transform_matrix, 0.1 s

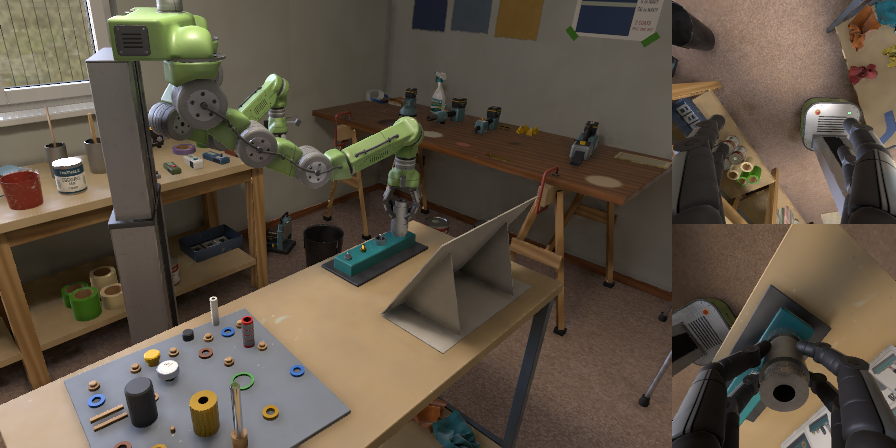R 649 -102 125, 0 0 -100, 91 -41 0, 26, tips 19 -20 146, 18 21 146, -18 21 146, -18 -20 146. L 346 401 167, 0 0 -100, 0 -100 0, 126, tips 18 74 147, 18 -74 147, -18 -74 147, -18 74 147. Base. Camera 97 -1373 751, 24 87 -44, 97 -25 2
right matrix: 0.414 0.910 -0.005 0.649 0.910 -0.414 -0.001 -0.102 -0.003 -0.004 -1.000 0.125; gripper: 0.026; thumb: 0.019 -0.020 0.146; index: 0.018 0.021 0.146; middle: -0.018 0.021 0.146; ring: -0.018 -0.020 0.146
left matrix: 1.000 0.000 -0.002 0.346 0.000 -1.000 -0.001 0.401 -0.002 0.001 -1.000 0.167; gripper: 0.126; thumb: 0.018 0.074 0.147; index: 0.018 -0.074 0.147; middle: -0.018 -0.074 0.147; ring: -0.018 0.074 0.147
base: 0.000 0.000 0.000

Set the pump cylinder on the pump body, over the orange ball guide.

right matrix: 0.420 0.907 0.000 0.650 0.907 -0.420 0.006 -0.100 0.006 -0.003 -1.000 0.131; gripper: 0.011; thumb: 0.018 0.002 0.136; index: 0.020 -0.010 0.131; middle: -0.016 -0.011 0.131; ring: -0.016 0.009 0.133
left matrix: 1.000 0.000 -0.001 0.346 0.000 -1.000 -0.001 0.401 -0.001 0.001 -1.000 0.167
